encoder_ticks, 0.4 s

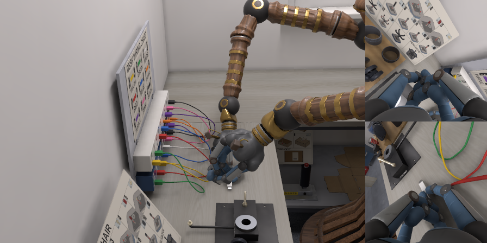R joints 9 106 -137 100 30 12 -118, 600 199 17, -6 73 -68, 5 -68 -73, 0, tips 0 27 137, 11 0 176, 0 -26 93, -11 -1 177. L joints 91 116 -103 136 40 -46 -88, 638 500 244, 75 19 -63, 61 16 77, 0, tips 0 -27 137, -7 -17 162, 0 26 94, 5 -2 164. Torso joints 191. Base. Camera 508 1443 962, 17 -86 -49, -98 -17 -6
2147,3253,490,3186,2385,2183,702,0,0,27,137,11,0,176,0,-26,93,-11,-1,177,3088,3372,877,3600,2500,1526,1048,0,0,-27,137,-7,-17,162,0,26,94,5,-2,164,191,0,0,2048

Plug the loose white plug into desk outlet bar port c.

2172,3277,530,3239,2409,2109,733,0,0,35,121,-8,-2,163,0,-25,109,8,-1,164,3089,3372,878,3601,2500,1525,1049,0,0,-34,122,-9,-11,161,0,24,109,7,-7,162,191,0,0,2048
